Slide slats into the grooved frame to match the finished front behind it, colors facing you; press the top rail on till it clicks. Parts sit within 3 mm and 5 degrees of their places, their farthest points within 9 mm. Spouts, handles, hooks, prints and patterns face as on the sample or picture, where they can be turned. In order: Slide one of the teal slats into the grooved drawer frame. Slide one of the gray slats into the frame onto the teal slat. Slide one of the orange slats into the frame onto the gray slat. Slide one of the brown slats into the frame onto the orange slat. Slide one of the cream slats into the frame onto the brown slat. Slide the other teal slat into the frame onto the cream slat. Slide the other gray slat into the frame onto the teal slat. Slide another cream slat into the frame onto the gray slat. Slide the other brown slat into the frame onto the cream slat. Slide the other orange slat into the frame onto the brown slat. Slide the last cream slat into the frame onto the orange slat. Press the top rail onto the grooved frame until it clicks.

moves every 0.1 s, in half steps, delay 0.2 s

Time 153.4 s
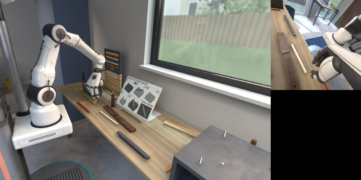C523 R431634529510599514468516407026t521543676i534590678m509590678r486557594l470555584e387512476

R540532466493534510500
R549540460492534509500
R556546453491532510500
R553546454493524507500
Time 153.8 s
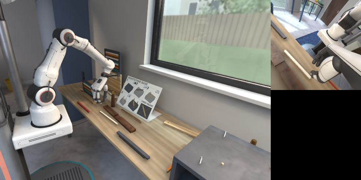C523 R439641522505600506443507418026t521543676i534590678m509590678r486557594l470555584e397517481

R548540458495514504500
R535528470497506501500
R520516482
R508506491
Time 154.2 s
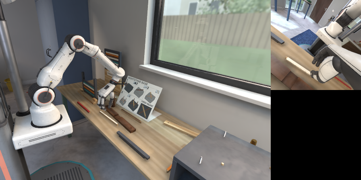C523 R450651513498600499428498431026t521543676i534590678m509590678r486557594l470555584e411525484

hold
hold
hold
hold
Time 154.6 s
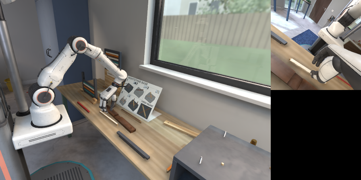C523 R453653510498600499427498431026t521543676i534590678m509590678r486557594l470555584e413527484

hold
R497498501
hold
hold
hold
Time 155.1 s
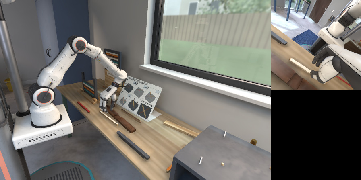C523 R453653511499600499428498431026t521543676i534590678m509590678r486557594l470555584e413527484

R499508497
R499518497500502500500
R500536493500504500500
R502550489502504501500
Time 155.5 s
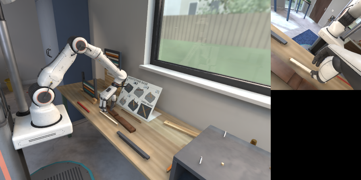C523 R453654511499600499427498431026t521543676i534590678m509590678r486557594l470555584e413527484

R501554491
R501546496501502498500
R499532497
R499518497
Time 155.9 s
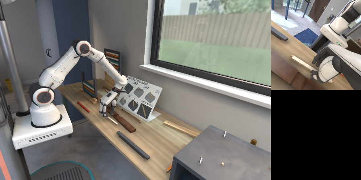C523 R453665509498600499426498433026t521543676i534590678m509590678r486557594l470555584e417531487

R499508497
hold
R498498499
hold
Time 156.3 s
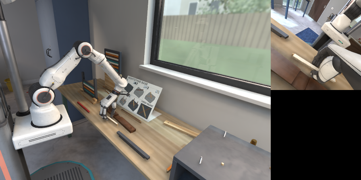C523 R453669509499600499426498433026t521543676i534590678m509590678r486557594l470555584e419534488

hold
R499502497
R499506497
hold
hold
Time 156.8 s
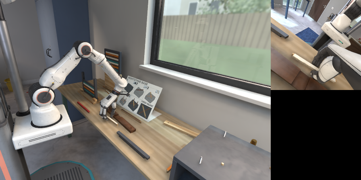C523 R453670509499600499426499433026t521543676i534590678m509590678r486557594l470555584e419534488

R497504498t501504501i500495500m500494500
R497506498t501510500i500489500m500490500
Rt501507498i499497499m500496498r500500499
Rt502524492i498490496m499490495r500501496l500501497
Rt504535486i497485494m499484492r500500496l501501496
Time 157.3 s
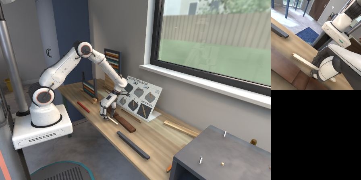C523 R454669510500600500426500433015t521546677i534582678m509583678r486557594l470555584e419533488

R496504495t504534487i497483494m499482493r500500496
Ri497483494r500500496l501501496
R498502496r500500496
R498496496m499484492r500501496l501501497
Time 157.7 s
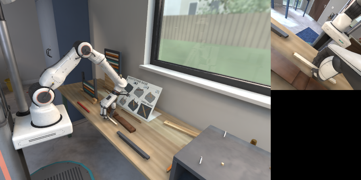C523 R453670509500600499426499433007t522552675i533581677m509581677r486557589l470556580e419534488

R498484496t503533486i498484494r499501496l500501497
R498462499t503531487i498484494m499485493r499501496l500501497
R496444502500498500500
R488426514502490497500t502529488i497486494m499486493r500501497l500501497
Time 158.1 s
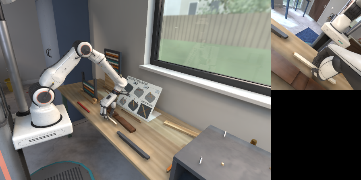C523 R453668509499600499426499433007t522552675i533581677m509581677r486558584l470558576e418533488

R479416524504480493500t502528489i497486495r500502498
R472418534506472492500t502527489i498487495m498487493r500502498l500501498
R472432534507468490500i498487495r499502499
R475446534505466489500t502526490m499487494r499502499
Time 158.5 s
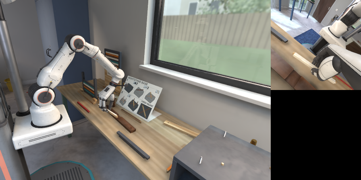C523 R450651513503600502433504426007t522552675i533581677m510581677r486559580l469559573e410525484

R477454530505464489500
R478460529505464489500t502527490
R478464526504464491500
R479466524504464491500
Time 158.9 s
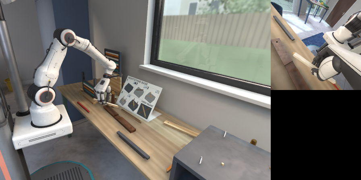C523 R445640521510599509456512411007t522552675i533581677m509581677r485561579l469560572e397517480

R478466526505464489500
R478466526505464489500t502525490
R477466528504466491500
R479468527504466491500
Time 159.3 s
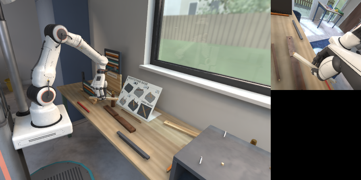C523 R441633528514598515483518403007t522552676i533581677m509581677r485561579l469560572e388512476

R478468529502464489500
R478468529502464489500
R477468530501464491500
R477470530500464493500
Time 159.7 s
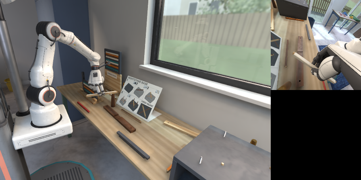C523 R436626534517596522511520403008t522552676i533581677m509581677r485561579l469560572e381509470

R476470532498462492500
R476470532498464492500
R475470534496464492500
R475472536496464492500
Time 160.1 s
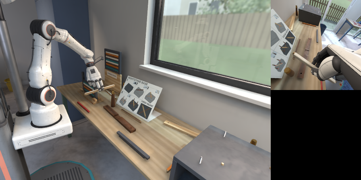C523 R431619542516595526540518410008t522552676i533581677m509581677r485561579l469560572e376508466

R475472536498464492500
R474474535498464492500
R474474535498464492500
R473474537498464492500
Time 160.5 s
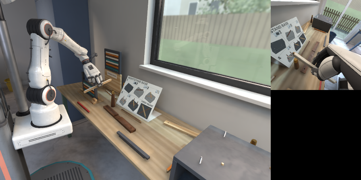C523 R426613550514595527564512424008t522552676i533581677m509581677r485561579l469560572e373507464

R473476537498464492500
R474478538498462492500
R473480540498462492500
R471482539498464492500
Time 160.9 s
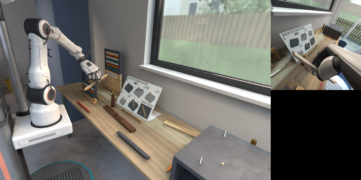C523 R420608559513595528583505444008t522552676i533581677m509581677r485561579l469560572e371506462

R471482539498464492500
R473482540497464491500
R472484541495464489500
R469486542492464490500
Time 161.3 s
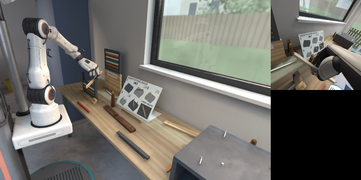C523 R413605568511595529595498470008t522552676i533581677m509581677r485561579l469560572e370506460

R472488541491466489500
R473490540491466489500
R473492540492466487500
R473492540492466487500
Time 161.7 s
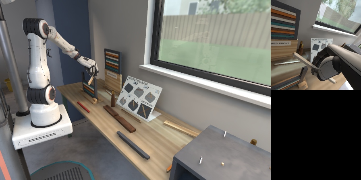C523 R407602578512596524599488497008t522552676i533581677m509581677r485561579l469560572e369507462

R471494539490466486500
R473496540492466487500
R470498540493466488500
R469500542493466488500
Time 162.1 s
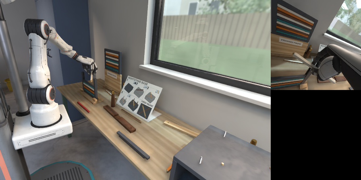C523 R401601587516597520595479523008t522552676i533581677m509581677r485561579l469560572e368507466

R468502548493466486500
R461506558495466487500
R455510566493468488500
R455512566497476491500
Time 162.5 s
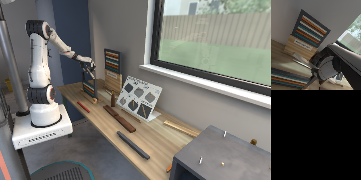C523 R395601598521596518583473548008t522552676i533581677m509581677r485561579l469560572e367508470

R461514558499486494500t501525491m499487493
R473510540501492498500
R486506524
R493500510
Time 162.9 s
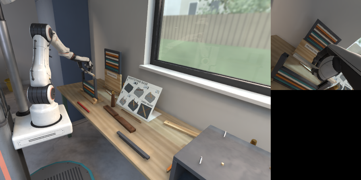C523 R385605612525595517572470562008t522552676i533581677m509581677r485561579l469560572e364512481

hold
hold
hold
hold
